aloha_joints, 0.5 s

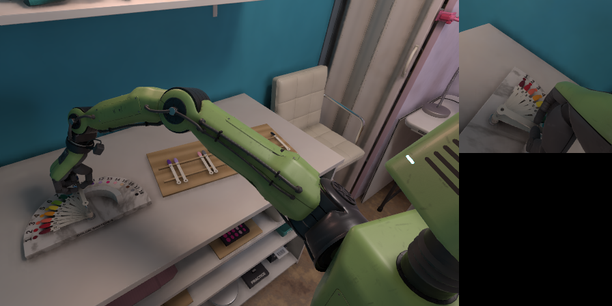R joints -55 133 50 47 121, 578 -540 76, -12 -4 -99, 97 22 -13, 0, tips 18 35 106, 19 55 108, 7 44 71, -10 41 63. Torso joints 559. Base. Camera 348 72 659, -26 -73 -64, -95 30 4
[-0.968, 2.317, 0.877, 0.828, 2.113, 0.00, 0.018, 0.035, 0.106, 0.019, 0.055, 0.108, 0.007, 0.044, 0.071, -0.010, 0.041, 0.063, 0.559, 0.000, 0.000, 0.000]

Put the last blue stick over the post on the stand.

[-0.976, 2.317, 0.891, 0.799, 2.128, 0.00, 0.018, 0.036, 0.106, 0.019, 0.054, 0.108, 0.007, 0.044, 0.071, -0.010, 0.041, 0.063, 0.559, 0.000, 0.000, 0.000]
